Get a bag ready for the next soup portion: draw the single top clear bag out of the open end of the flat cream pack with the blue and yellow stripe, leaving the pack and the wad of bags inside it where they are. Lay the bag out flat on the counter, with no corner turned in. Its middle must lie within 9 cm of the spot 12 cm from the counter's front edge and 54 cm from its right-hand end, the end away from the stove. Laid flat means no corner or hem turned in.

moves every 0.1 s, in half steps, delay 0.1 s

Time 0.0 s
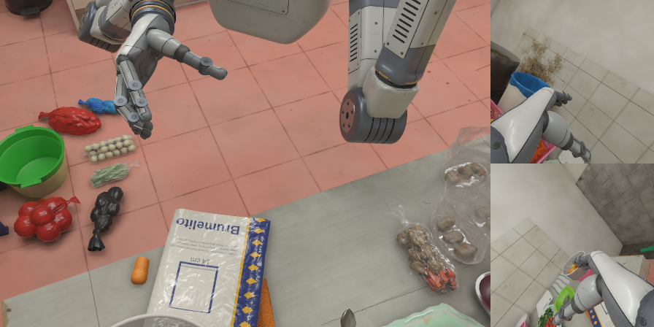C553 R484593348569513429429496430096t515488623i521606624m504606625r487607622l472604602e432633436 L580554320490517402405527514096t515512623i521394624m504394625r487393622l472396602e551621364

hold
Rm500498500
Ri498500500m500481499r500489501l500498501
Ri496500500m500456485r500458494l502476507
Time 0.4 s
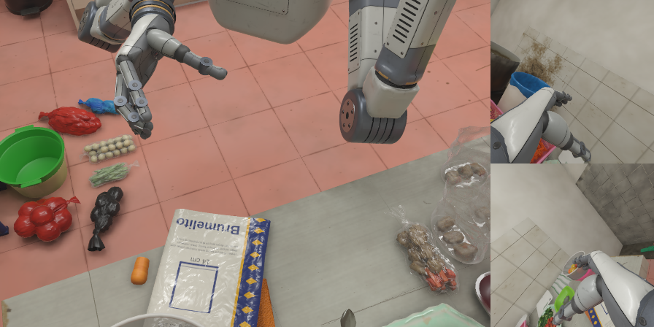C553 R484593348569513429429496430096t515488623i521606624m504605625r487606622l472604602e432633436 L580554320490517402405527514096t515512623i521394624m504394625r487393622l472396602e551621364

Ri495500500m502445462r502437467l506446496
Rm502459456r503450448l507439468
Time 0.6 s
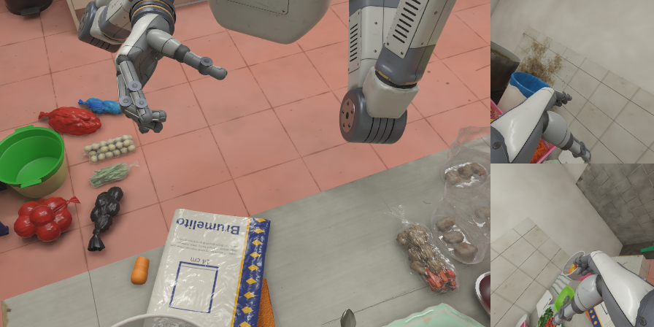C553 R484593348569513429429496430080t515488623i517606624m504561609r488562613l474576609e432633436 L580554320490517402405526514096t515512623i521394624m504394625r487393622l472396602e551621364

Ri498500500m502483469l505462455
Rl501489465
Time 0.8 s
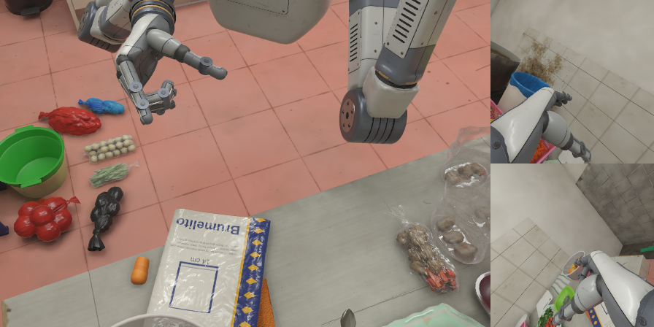C553 R484593348569513429429496430072t515488623i516604624m506545585r490540580l478541586e432633436 L580554320490517402405526514096t515512623i521394624m504394625r487393622l472396602e551621364

Rm500499494l500500486 L500500500
Rm500500496r500500495l501500495
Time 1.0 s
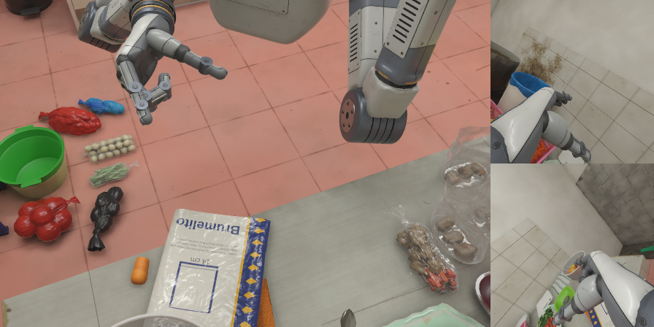C553 R484593348569513429429496430072t515488623i515605624m506544578r490540571l478538564e432633436 L580554320490517402405526514096t515512623i521394624m504394625r487393622l472396602e551621364

R499510502500500506500l501501496 L507494498
R500526506498502514500r500501497l500501497 L517486492
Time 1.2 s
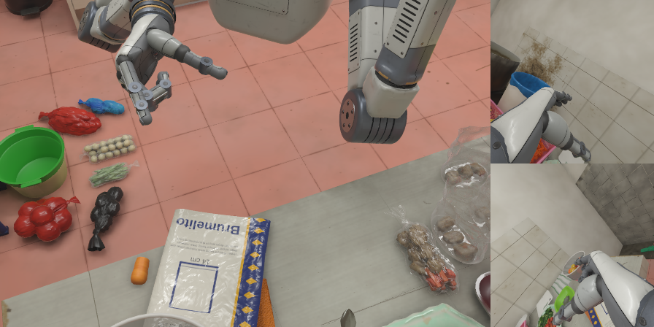C553 R484594348569514429429495430072t515488623i515605624m506544575r490540567l479538561e432633436 L581553319490517402405526514096t515512623i521394624m504394625r487393622l472396602e551620364

R501542511498504522500 L524478488
R503556513498504529500 L528474487
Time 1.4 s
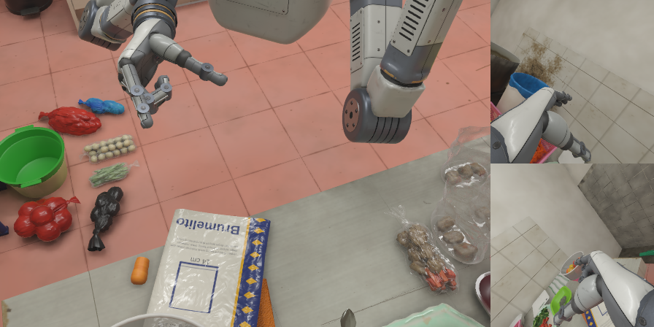C553 R484597349567517428428490431072t515488623i515605624m506544575r490540566l479539560e432634437 L582552319490517402405526514096t515512623i521394624m504394625r487393622l472396602e552619363

R503560513497504532500 L530474488
R502562515499504535500e495504540 L530474488
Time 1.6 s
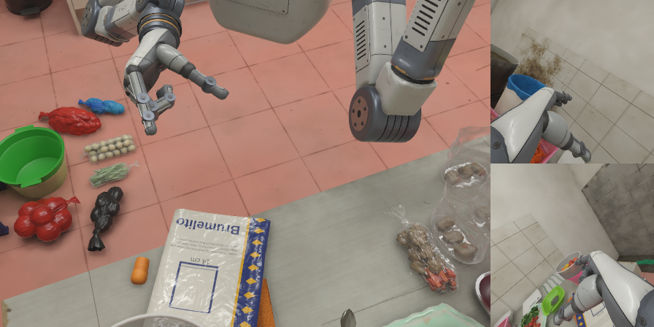C553 R484603350564524427429482432072t515488623i515606624m506544575r490540566l479539560e432635442 L586549317490517402405526514096t515512623i521394624m504394625r487393622l472396602e554616361

R502564515499504535500e496502538 L530472488
R503562513497504534500e501504535 L528472487
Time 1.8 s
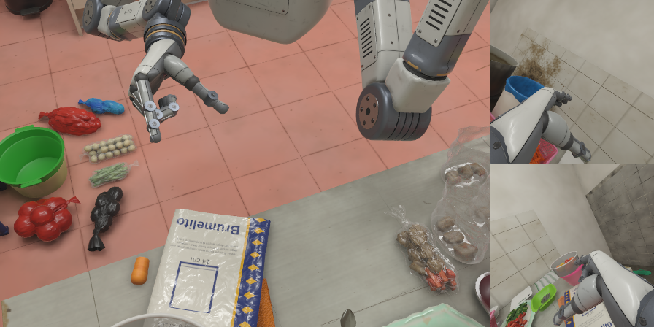C553 R484612352557534425432469434072t515488623i515606624m506544575r490540566l479539560e432636448 L590545316490517402405526514096t515512623i521394624m504394625r487393622l472396602e557611358

R503562513497504534500 L528472487
R502560515499504533500 L530474488
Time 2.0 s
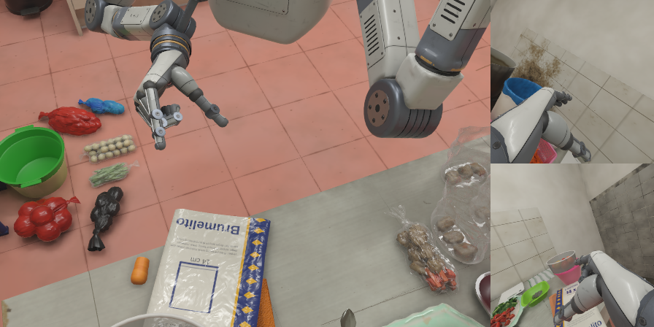C553 R484617353553538424434462435072t515488623i515606624m506544575r490540566l479539560e432636450 L592543314490517402405526514096t515512623i521394624m504394625r487393622l472396602e558609357

R502558515499504533500 L530474488
R502560515499504535500 L531472486
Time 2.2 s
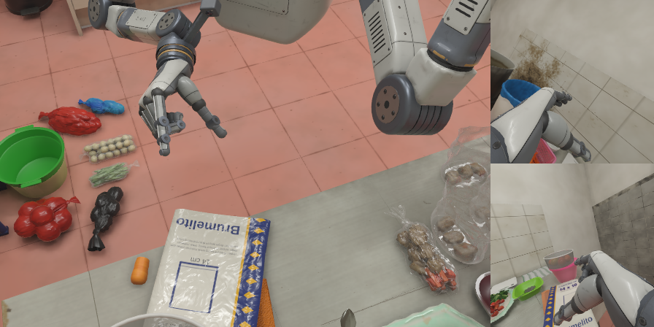C553 R484626355545546423440452436072t515488623i515606624m506544575r490540566l479539560e433637456 L596539313490517402405526514096t515512623i521394624m504394625r487393622l472396602e561604355

R502558515497506534500e510504525 L531472486
R502558515497504532500 L528474487
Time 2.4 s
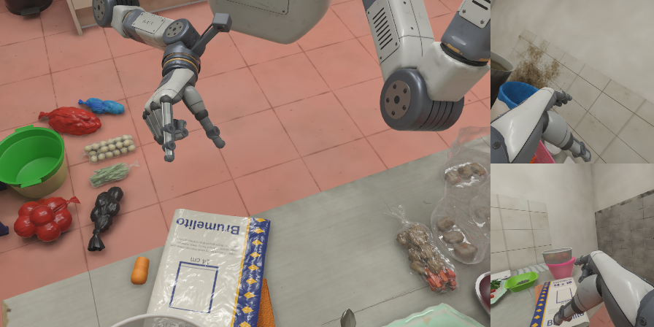C553 R484632357536550422446443438072t515488623i515606624m506544575r490540566l479539560e435638459 L600536311490517402405526514096t515512623i521394624m504394625r487393622l472396602e563601354

R502556515499504533500 L528476489
R502556515499504535500 L526476488
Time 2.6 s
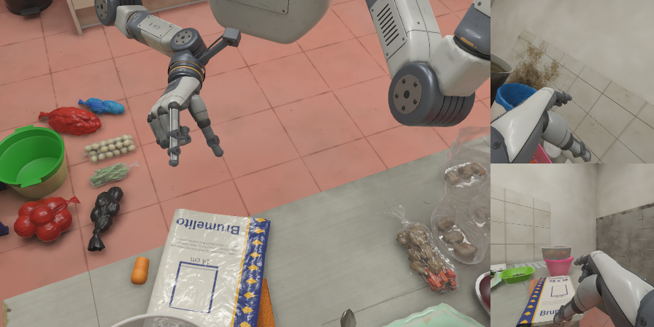C553 R483637358531553421451438439072t515488623i515606624m506544575r490540566l479539560e435638460 L602534310490517402405526514096t515512623i521394624m504394625r487393622l472396602e564600354

R502554515497504534500 L519482493
R500554515497506534500
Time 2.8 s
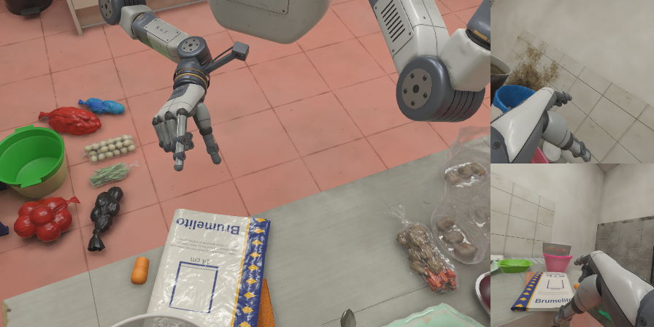C553 R483643360522556420458431440072t515488623i515606624m506544575r490540566l479539560e436638462 L605532309490517402404526514096t515512623i521394624m504394625r487393622l472396602e566597353

R500552515499506533500
R500552515499504533500e508504502
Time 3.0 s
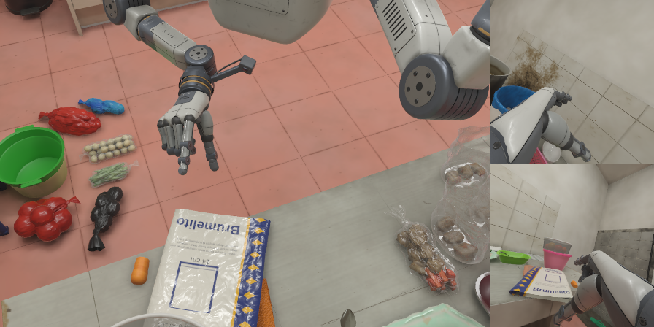C553 R483649361513557419466426442072t515488623i515606624m506544575r490540566l479539560e438639464 L605531309490517402405526514096t515512623i521394624m504394625r487393622l472396602e566596353

R502552515499504535500e506504500
R500552515497504534500
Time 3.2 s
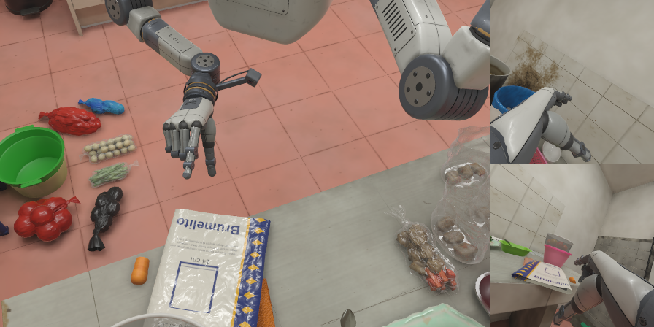C553 R483655363505558419475422443072t515488623i515606624m506544575r490540566l479539560e439640465 L605531309491517402404526514096t515512623i521394624m504394625r487393622l472396602e566596353

R502550515498504531500
R501542513499502527500
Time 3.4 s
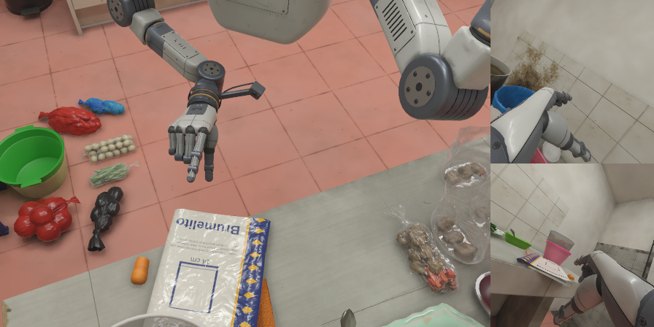C553 R483661365496557418484419444072t515488623i515606624m506544575r490540566l479539560e440640465 L605531309491517402404526514096t515512623i521394624m504394625r487393622l472396602e566596353

R500528508499502518500
R501512502
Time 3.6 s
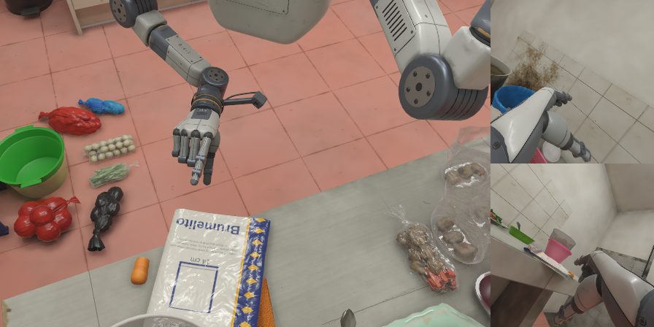C553 R482665366490556418492417445072t515488623i515606624m506544575r490540566l479539560e442641465 L605531309491517402404526514096t515512623i521394624m504394625r487393622l472396602e566596353

L501500498
hold
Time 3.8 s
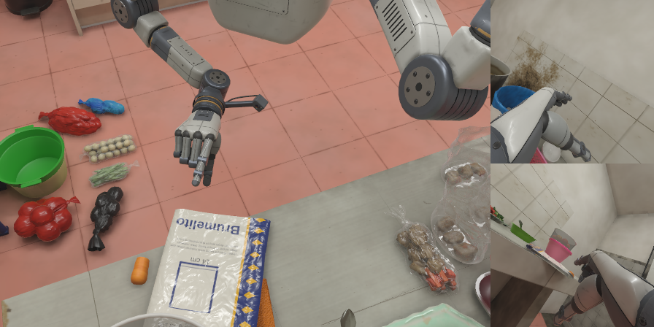C553 R483665366489555418492417445072t515488623i515606624m506544575r490540566l479539560e442641465 L605531309491517402404526514096t515512623i521394624m504394625r487393622l472396602e566596353

L500500500
R497510495496500501500
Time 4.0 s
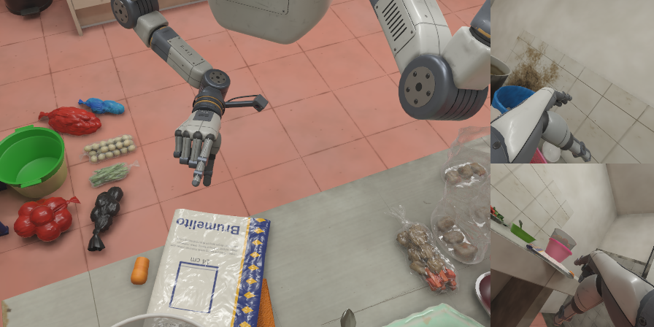C553 R483665366489556418492417445072t515488623i515606624m506544575r490540566l479539560e442641465 L605531309491517402404526514096t515512623i521394624m504394625r487393622l472396602e566596353

R495526488489500501500
R493540481485498502500
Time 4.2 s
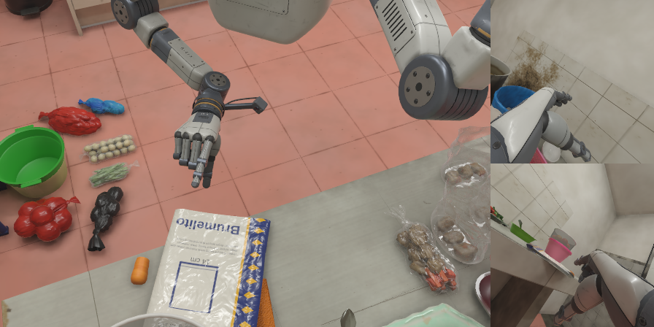C553 R482667365488554416493416447072t515488623i515606624m506544575r490540566l479539560e443641464 L605531309491517402404526514096t515512623i521394624m504394625r487393622l472396602e566596353

R494548478481498503500
R494540476482498503500
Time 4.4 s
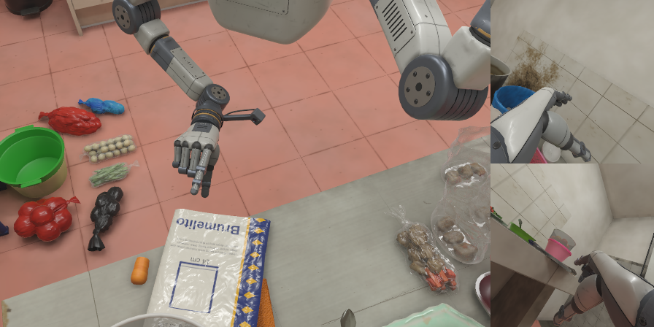C553 R481671363489548413494412452072t515488623i515606624m506544575r490540566l479539560e444642461 L605531309491517402404526514096t515512623i521394624m504394625r487393622l472396602e566596353

R496526476489498501500
R496514478494500500500
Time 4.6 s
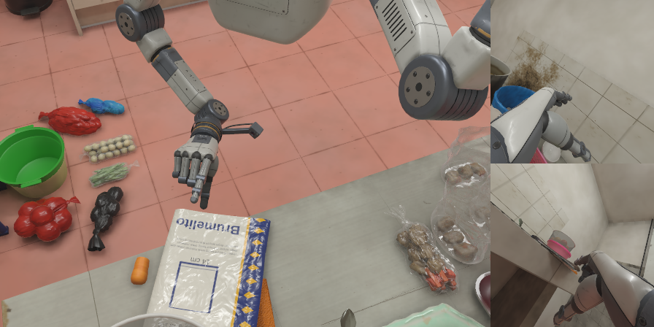C553 R481675360489542410495409458072t515488623i515606624m506544575r490540566l479539560e446643456 L605531309491517402404526514096t515512623i521394624m504394625r487393622l472396602e566596353

R497506481
R497502481
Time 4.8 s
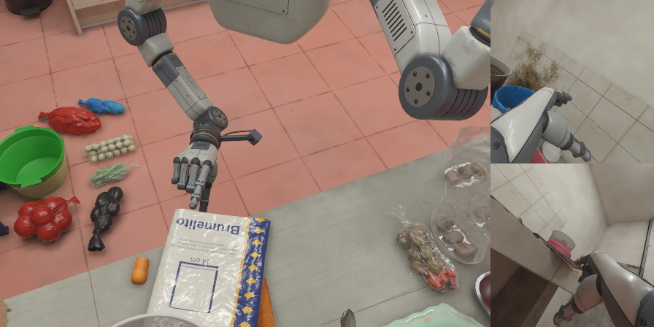C553 R481676358489540409495408460072t515488623i515606624m506544575r490540566l479539560e448644453 L605531309491517402404526514096t515512623i521394624m504394625r487393622l472396602e566596353

R497502481
R498496483
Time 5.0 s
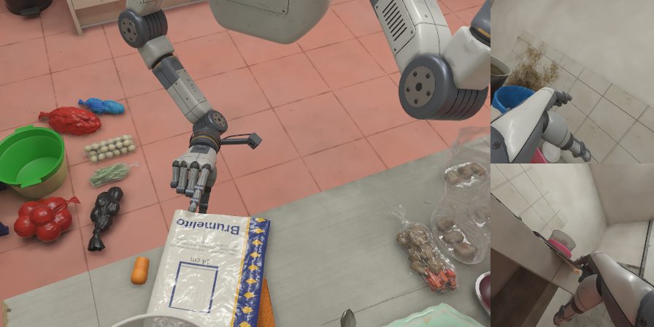C553 R480676356489540409495409460072t515488623i515606624m506544575r490540566l479539560e448644452 L605531309491517402404526514096t515512623i521394624m504394625r487393622l472396602e566596353

R501488490
R504484495
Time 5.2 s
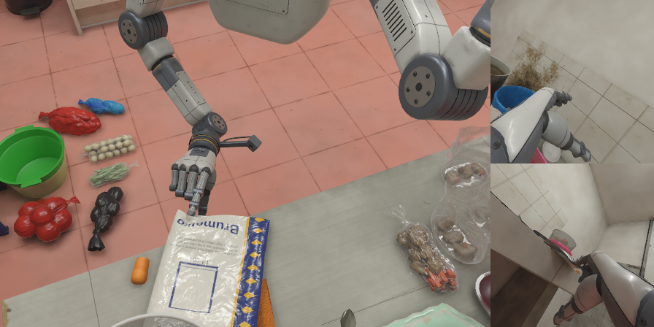C553 R480676354489541409495409460072t515488623i515606624m506544575r490540566l479539560e448644451 L605531309491517402404526514096t515512623i521394624m504394625r487393622l472396602e566596353

R505484497
R509486496
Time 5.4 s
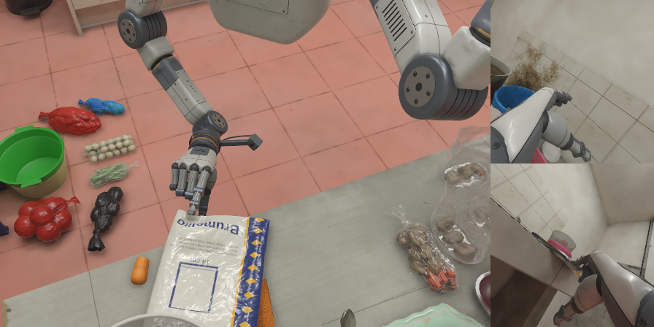C553 R481674353489541409495409460072t515488623i515606624m506544575r490540566l479539560e448644451 L605531309491517402404526514096t515512623i521394624m504394625r487393622l472396602e566596353

R513490491
R513494491
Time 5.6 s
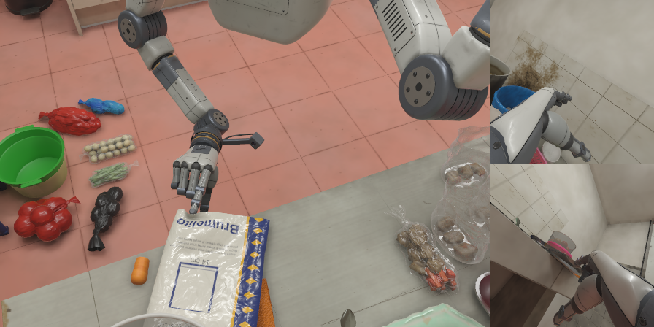C553 R482672353489541409495409460072t515488623i515606624m506544575r490540566l479539560e448644451 L605531309491517402404526514096t515512623i521394624m504394625r487393622l472396602e566596353

hold
hold
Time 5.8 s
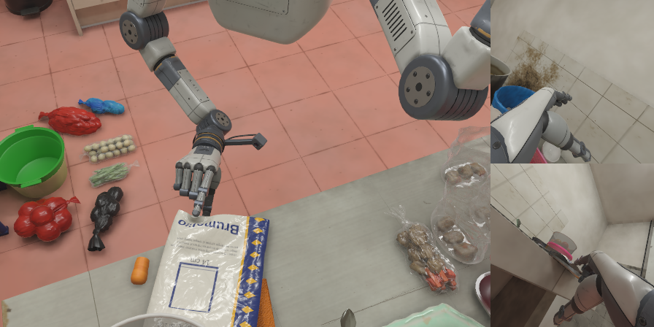C553 R483672352489541409495409460072t515488623i515606624m506544575r490540566l479539560e449644450 L605531309491517402404526514096t515512623i521394624m504394625r487393622l472396602e566596353

hold
hold
R496500513
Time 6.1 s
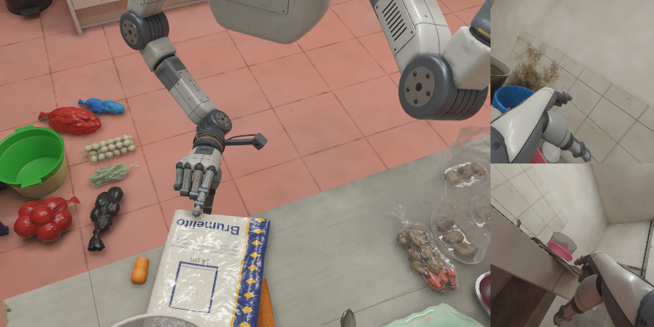C553 R483672352489541409495409460072t515488623i515606624m506544575r490540566l479539560e449644450 L605531309491517402404526514096t515512623i521394624m504394625r487393622l472396602e566596353

R493502527
R492510529
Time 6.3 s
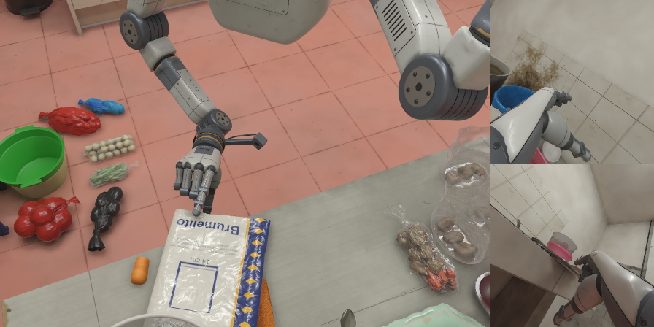C553 R483672353489541409495409460072t515488623i515606624m506544575r490540566l479539560e449644451 L605531309491517402404526514096t515512623i521394624m504394625r487393622l472396602e566596353

R490516520
R490520508
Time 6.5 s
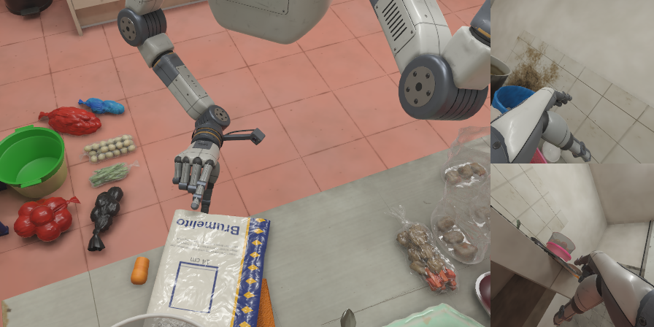C553 R482673356489541409495409460072t515488623i515606624m506544575r490540566l479539560e447644453 L605531309491517402404526514096t515512623i521394624m504394625r487393622l472396602e566596353

R491518495
R496510484
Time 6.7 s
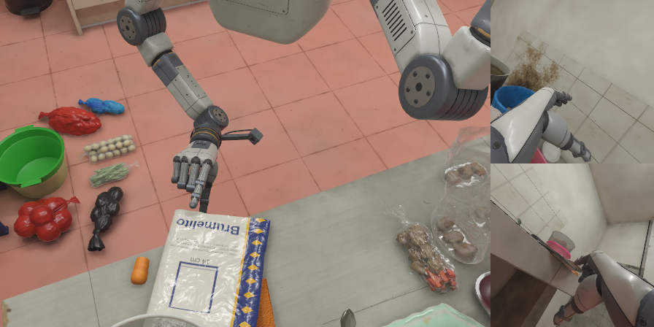C553 R481675358489541409495409460072t515488623i515606624m506544575r490540566l479539560e447644453 L605531309491517402404526514096t515512623i521394624m504394625r487393622l472396602e566596353

R497504481
R497500481
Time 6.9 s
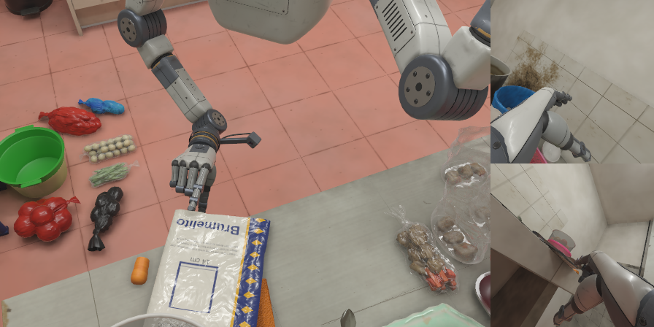C553 R480676356489541409495409460072t515488623i515606624m506544575r490540566l479539560e448644452 L605531309491517402404526514096t515512623i521394624m504394625r487393622l472396602e566596353

R497500482
R499500489
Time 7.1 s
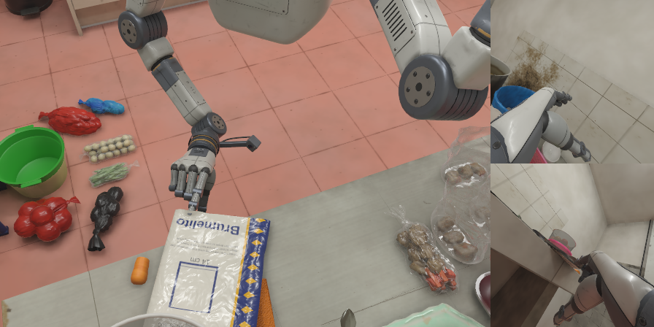C553 R480676354489541409495409460072t515488623i515606624m506544575r490540566l479539560e448644450 L605531309491517402404526514096t515512623i521394624m504394625r487393622l472396602e566596353

hold
hold
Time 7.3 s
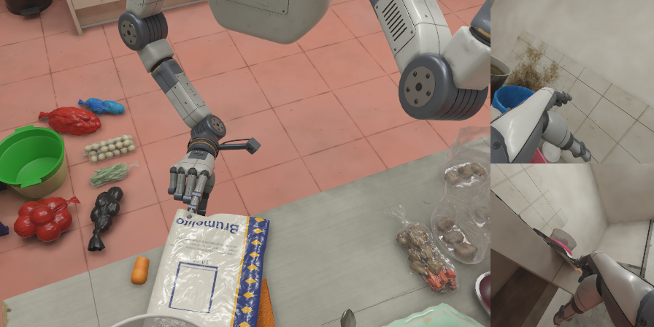C553 R480676353489541409495409460072t515488623i515606624m506544575r490540566l479539560e449644449 L605531309491517402404526514096t515512623i521394624m504394625r487393622l472396602e566596353

hold
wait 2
R500494500
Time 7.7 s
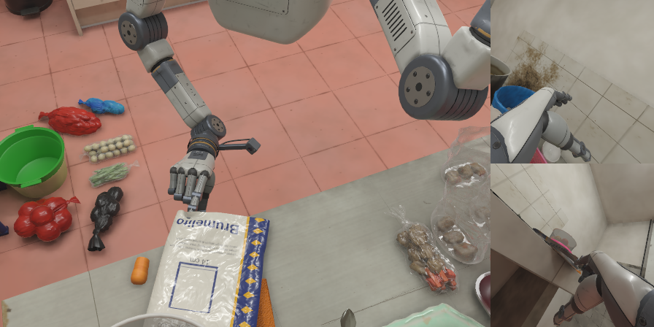C553 R480676353489541409495409460072t515488623i515606624m506544575r490540566l479539560e449644449 L605531309491517402404526514096t515512623i521394624m504394625r487393622l472396602e566596353

R500490500
R501488498
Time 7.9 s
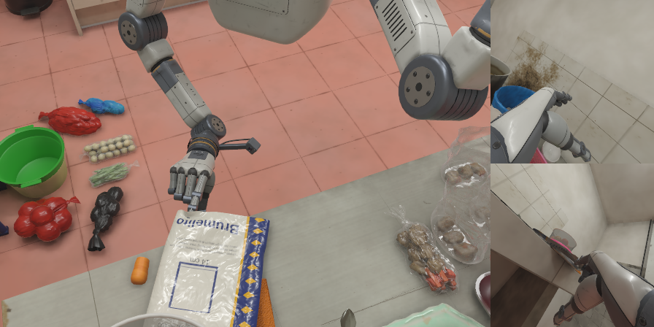C553 R480676353489541409495409460072t515488623i515606624m506544575r490540566l479539560e448644449 L605531309491517402404526514096t515512623i521394624m504394625r487393622l472396602e566596353

R503488497
R504490493
